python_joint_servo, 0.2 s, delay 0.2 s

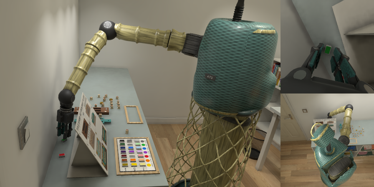R joints 101 52 35 84 -81 -42 10, 760 -529 51, 8 -5 -100, -29 95 -7, 34. Torso joints 832. Base. Camera 1267 560 799, -66 -65 -37, -73 68 9
arm.servo_j([1.761, 0.903, 0.606, 1.466, -1.406, -0.736, 0.172])
arm.gripper.move(0.034)
torso.move(0.832)
base.move(0.000, 0.000, 0.000)

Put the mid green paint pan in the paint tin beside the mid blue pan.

arm.servo_j([1.720, 0.884, 0.600, 1.440, -1.410, -0.691, 0.159])
arm.gripper.move(0.027)
